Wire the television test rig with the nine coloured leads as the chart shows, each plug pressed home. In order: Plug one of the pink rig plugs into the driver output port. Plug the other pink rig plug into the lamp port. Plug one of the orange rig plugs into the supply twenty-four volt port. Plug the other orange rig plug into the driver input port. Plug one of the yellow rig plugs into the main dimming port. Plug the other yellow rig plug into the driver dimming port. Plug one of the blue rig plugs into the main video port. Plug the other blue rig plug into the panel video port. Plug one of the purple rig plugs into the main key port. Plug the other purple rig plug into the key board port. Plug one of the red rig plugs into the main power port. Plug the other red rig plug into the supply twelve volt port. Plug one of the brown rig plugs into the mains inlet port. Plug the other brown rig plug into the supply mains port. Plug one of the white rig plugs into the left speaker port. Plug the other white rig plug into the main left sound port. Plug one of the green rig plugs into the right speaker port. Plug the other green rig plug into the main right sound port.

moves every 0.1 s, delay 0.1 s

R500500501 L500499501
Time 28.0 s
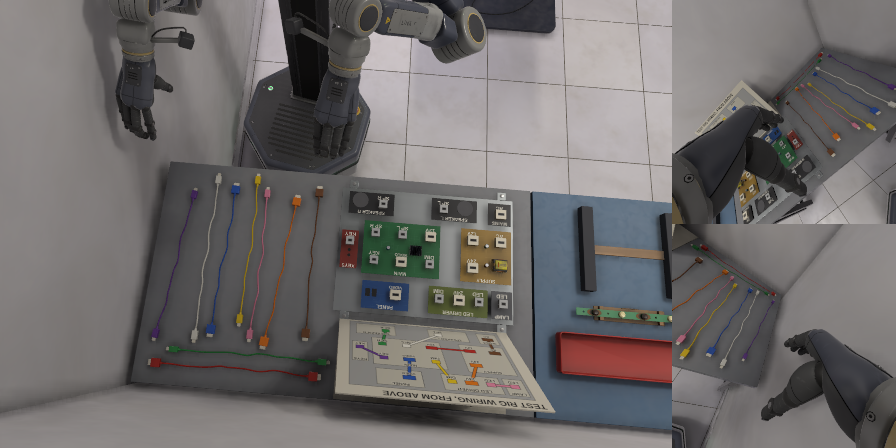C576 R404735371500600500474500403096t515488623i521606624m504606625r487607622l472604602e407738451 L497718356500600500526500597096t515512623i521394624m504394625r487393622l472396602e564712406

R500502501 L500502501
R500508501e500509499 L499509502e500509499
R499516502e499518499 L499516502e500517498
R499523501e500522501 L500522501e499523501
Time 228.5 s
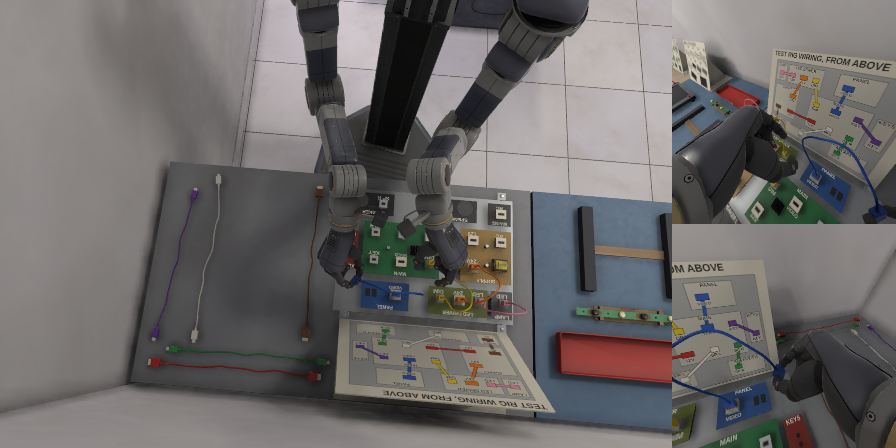C576 R514763286539582458434494425007t515531624i516562626m507545562r490543556l478542551e495758396 L553746286475590465424503565023t515480624i515427626m506457574r490460566l479461559e573755371

R530487515497518499500 L534497516500518501500
R531488515497518499500i503480493 L534497516500518501500
R531488515497518500500 L534497516501518501500
R531488515497517500500 L533497516501518501500
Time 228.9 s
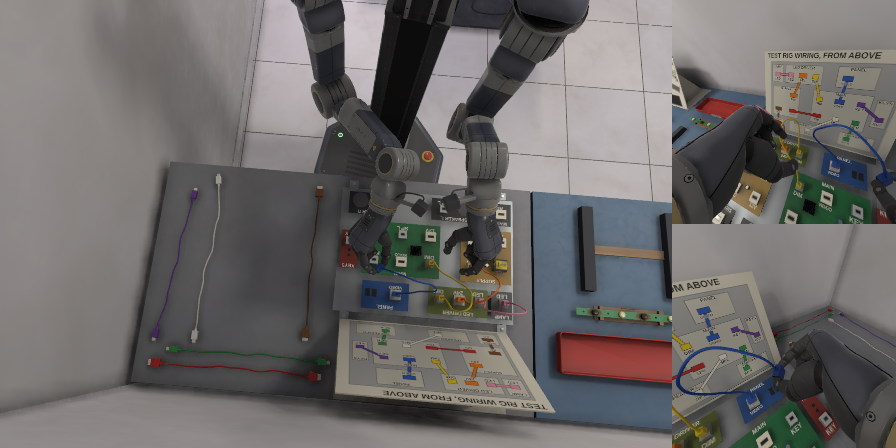C576 R527758292527580446416492447006t515532624i517561626m507545562r490543556l478542551e501756395 L568744294465590475444502583023t515480624i515427626m506457574r490460566l479461560e583759378

R530488515498517500500 L532497516500518501500
R529490514498518500500 L530497516500517501500
R524501512497517499500 L523497512500513501500
R518515509497516499500 L515498508500509500500
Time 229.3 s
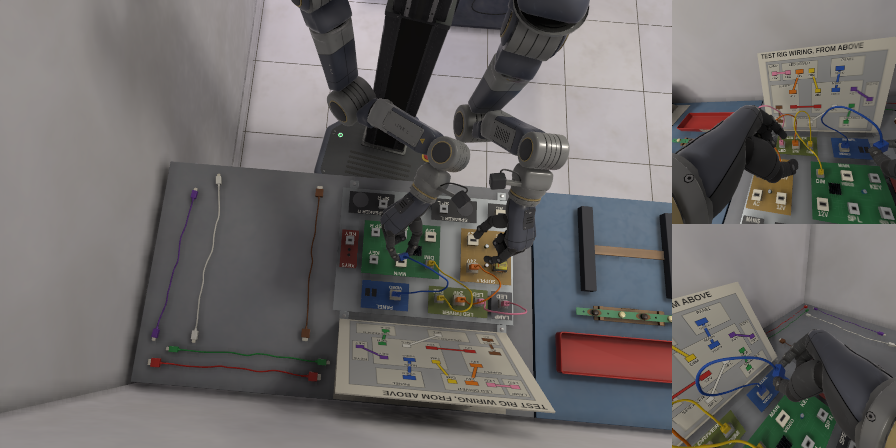C576 R540753298510577437405490472006t515532624i516562626m507545562r490543556l478542551e512751388 L583743301458590486468500595023t515480624i515427626m506457574r490460566l479461560e586759379

R509531506498516500500t503514496i501486495 L506499505500505500500
R503543503498515500500t502509498i500491497
R501546501498513499500i501490497
R500544501498510499500t502512496i502488496
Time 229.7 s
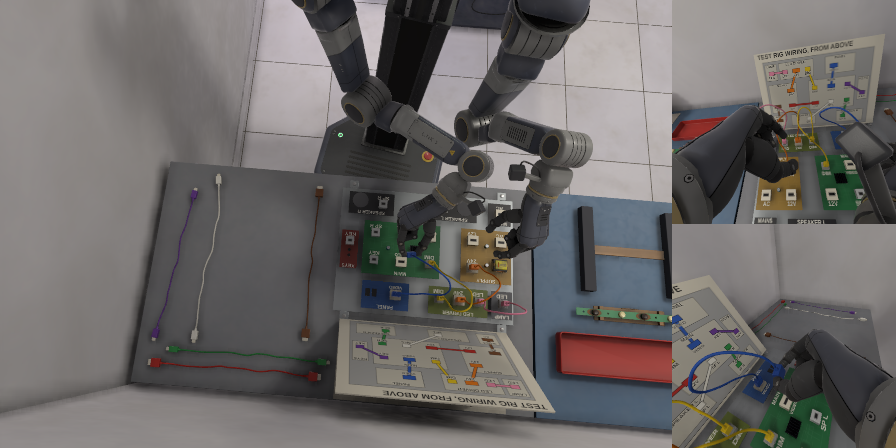C576 R545765300494574433401489496007t515531624i515562626m507545562r490543556l478542551e519748387 L587743303456589489477501597023t515480624i515427626m506457574r490460566l479461560e587759377

R500538501499506499500t502515495i502486495
R499531502t502517495i502484495
R499522502t502518494i503482494
R499515502t502516495i503484495
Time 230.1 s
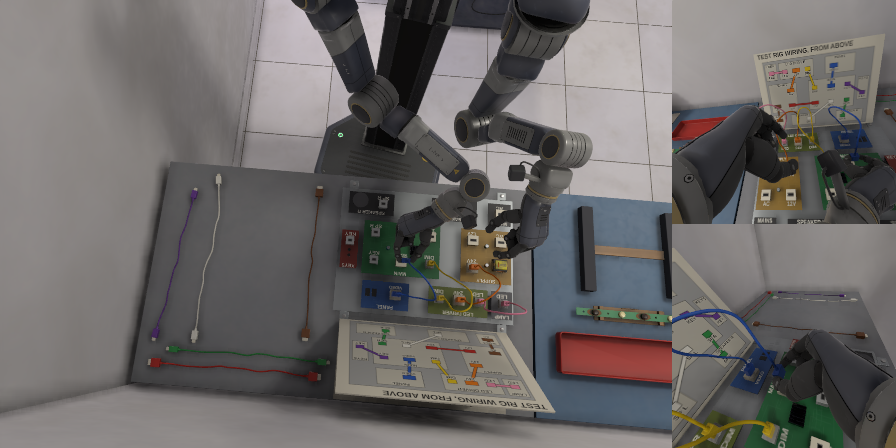C576 R545782300488573432401490507007t516532624i515562626m507545562r490543556l478542551e522745385 L587743303456589489477500597023t515480624i515427626m506457574r490460566l479461560e587759377

Rt501509498i502489497r500500499
R500501501t501508498i501490497
hold
hold
